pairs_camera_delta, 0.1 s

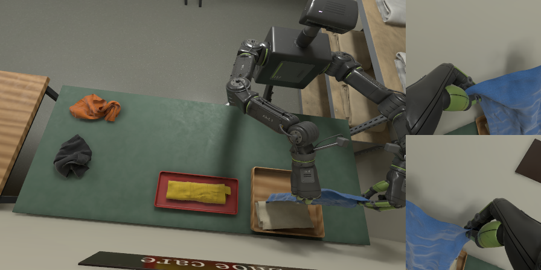R 334 198 627, 23 62 75, -7 78 -62, 0, tips 16 42 124, 25 49 125, 6 45 124, -10 43 56, -22 42 51. L 535 223 647, -45 54 71, 7 -77 63, 0, tips 17 -42 125, 25 -52 126, 6 -45 125, -10 -43 56, -22 -42 51. Base. Camera 1005, 8 -33 -94

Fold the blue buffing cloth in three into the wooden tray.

R: position x=-1 y=+20 z=-10 rotation rx=-3.0 ry=-0.3 rz=-0.1 thumb thumb_x=+4 thumb_y=+39 thumb_z=-23 index index_x=-7 index_y=-20 index_z=-10 middle middle_x=-2 middle_y=-16 middle_z=-11 ring ring_x=+0 ring_y=+0 ring_z=+0 little little_x=+1 little_y=+0 little_z=+0 | L: position x=-2 y=+20 z=-8 rotation rx=-3.2 ry=-0.6 rz=-0.3 thumb thumb_x=+4 thumb_y=-42 thumb_z=-24 index index_x=-7 index_y=+21 index_z=-10 middle middle_x=-3 middle_y=+17 middle_z=-12 ring ring_x=+0 ring_y=+0 ring_z=+0 little little_x=+1 little_y=+1 little_z=+1 | base forward=+0 left=+0 turn_left=+0.0
